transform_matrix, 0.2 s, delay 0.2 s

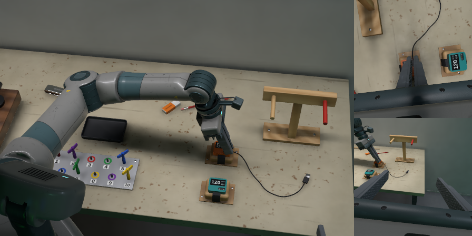R 630 -269 1051, 59 71 -40, 74 -67 -10, 128. L 668 191 858, 22 -23 -95, -70 -71 1, 6. Camera -31 -576 2214, 37 53 -76, 81 -59 -3
right matrix: 0.340 0.736 0.585 0.630 0.231 -0.669 0.707 -0.269 0.912 -0.105 -0.397 1.051; gripper: 0.128
left matrix: 0.675 -0.705 0.219 0.668 -0.668 -0.709 -0.225 0.191 0.314 0.006 -0.949 0.858; gripper: 0.006

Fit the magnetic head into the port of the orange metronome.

right matrix: 0.339 0.736 0.586 0.631 0.232 -0.669 0.706 -0.269 0.912 -0.104 -0.397 1.051
left matrix: 0.676 -0.705 0.217 0.668 -0.671 -0.710 -0.216 0.191 0.306 0.001 -0.952 0.858; gripper: 0.016
